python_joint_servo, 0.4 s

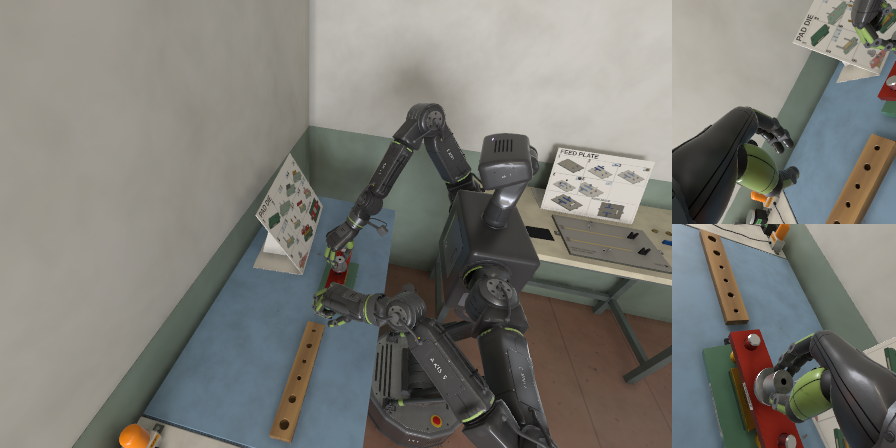R joints 144 0 -145 115 80 -9 81, 431 30 994, -1 0 -100, 77 64 -1, 23, tips 13 25 124, 24 63 125, 5 63 125, -10 43 55, -22 42 51. L joints 90 92 -67 134 76 -55 13, 421 311 1102, 43 10 -90, -79 52 -32, 24, tips 15 -27 124, 24 -66 125, 6 -67 125, -10 -41 66, -21 -39 60. Torso joints 400. Base. Camera 363 718 1758, 10 -75 -66, -98 -18 6
right.servo_j([2.516, 0.005, -2.537, 2.001, 1.394, -0.158, 1.406])
right.gripper.move(0.023)
right.move_thumb(0.013, 0.025, 0.124)
right.move_index(0.024, 0.063, 0.125)
right.move_middle(0.005, 0.063, 0.125)
right.move_ring(-0.010, 0.043, 0.055)
right.move_little(-0.022, 0.042, 0.051)
left.servo_j([1.564, 1.607, -1.176, 2.344, 1.325, -0.954, 0.233])
left.gripper.move(0.024)
left.move_thumb(0.015, -0.027, 0.124)
left.move_index(0.024, -0.066, 0.125)
left.move_middle(0.006, -0.067, 0.125)
left.move_ring(-0.010, -0.041, 0.066)
left.move_little(-0.021, -0.039, 0.060)
torso.move(0.400)
base.move(0.000, 0.000, 0.000)

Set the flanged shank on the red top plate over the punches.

right.servo_j([2.407, 0.036, -2.302, 2.005, 1.392, -0.720, 1.837])
right.gripper.move(0.008)
right.move_thumb(0.017, 0.055, 0.114)
right.move_index(0.021, 0.046, 0.119)
right.move_middle(0.005, 0.050, 0.120)
right.move_little(-0.021, 0.041, 0.051)
left.servo_j([1.564, 1.607, -1.176, 2.342, 1.327, -0.954, 0.231])
left.move_middle(0.006, -0.068, 0.125)
